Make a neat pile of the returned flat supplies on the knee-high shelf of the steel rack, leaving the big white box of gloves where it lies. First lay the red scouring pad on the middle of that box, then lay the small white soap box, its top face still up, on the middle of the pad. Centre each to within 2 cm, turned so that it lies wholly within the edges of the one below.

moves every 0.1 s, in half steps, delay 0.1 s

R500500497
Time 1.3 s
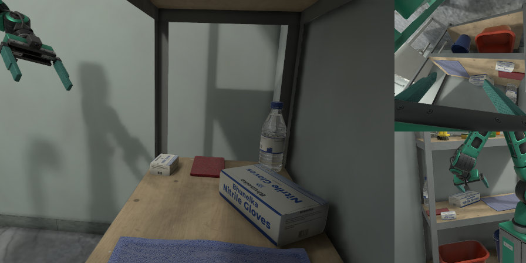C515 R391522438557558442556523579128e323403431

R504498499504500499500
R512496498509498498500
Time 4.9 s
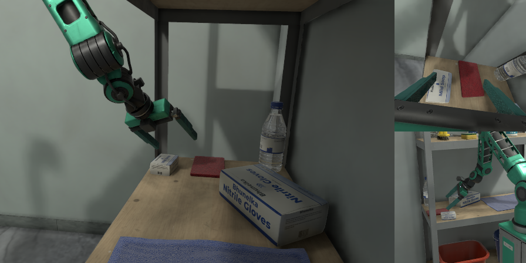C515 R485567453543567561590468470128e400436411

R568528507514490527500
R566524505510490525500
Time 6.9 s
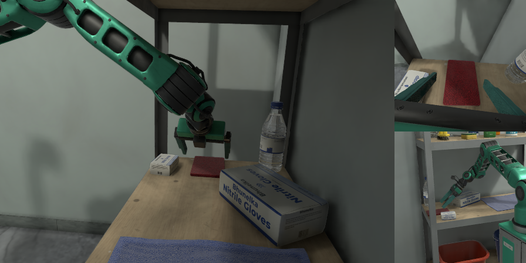C515 R507576456513569571598501482128e423472395

R515530524493488501500
R513536523493490501500
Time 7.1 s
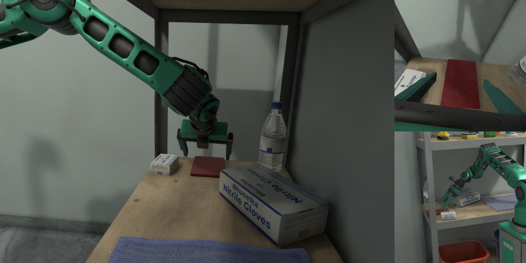C515 R509580459509572569599500487128e425479397

R510532518494492499500
R504526512
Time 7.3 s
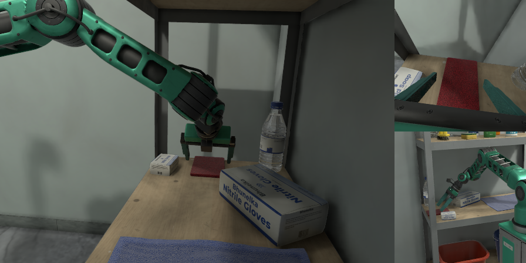C515 R510584461507573568600500490128e426484398

R504524507497498500500
R504514505
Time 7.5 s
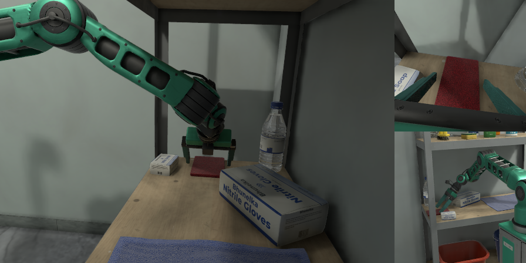C515 R510586462506574567600500491128e427485398

R501510502
hold
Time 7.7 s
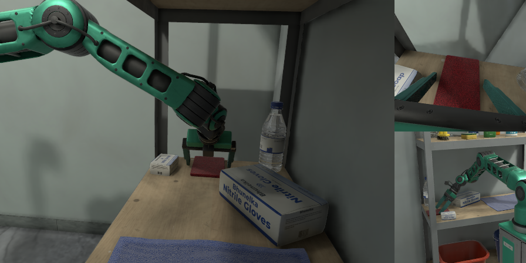C515 R510588463506574567600500491128e427487399

hold
hold
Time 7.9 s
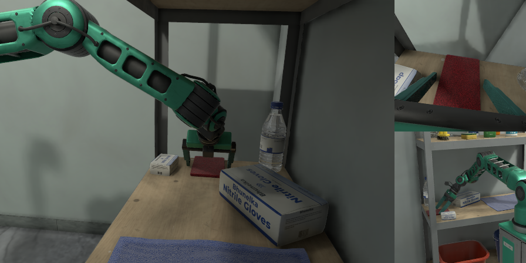C515 R510588463506574567600500491128e427487399

R502498499500500500475
hold
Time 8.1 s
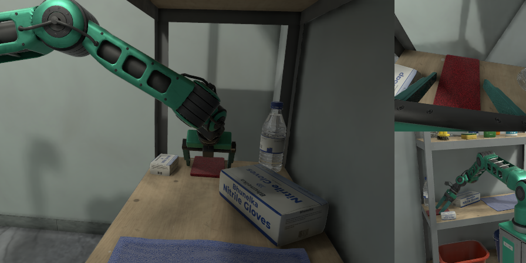C515 R510588463506574567600500491128e427487399

hold
hold
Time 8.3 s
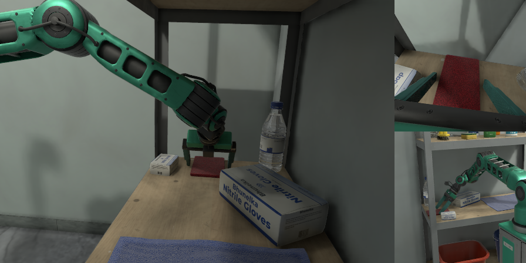C515 R510588463506574567600500491127e427487399

hold
hold
